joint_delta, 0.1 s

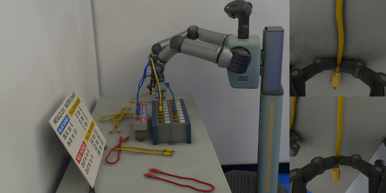R joints 108 23 -129 68 -58 47 -171, 617 -176 36, -19 31 -93, 61 -71 -36, 0, tips 0 -10 128, 23 84 142, 0 7 132, -23 77 145. L joints 107 -9 -127 70 -61 35 -98, 549 -39 -1, -11 5 -99, 5 -100 -5, 2, tips 0 12 127, 23 -97 134, 0 -8 130, -23 -91 138. Torso joints 621. Base. Camera 28 2077 726, 28 -91 -30, -96 -28 -5

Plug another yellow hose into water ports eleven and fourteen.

R499498499496501505497500t500517488i500494503m500471475r500499501 L495502499500504498499498t500497500i500506505m500507497r500502501 B500500500
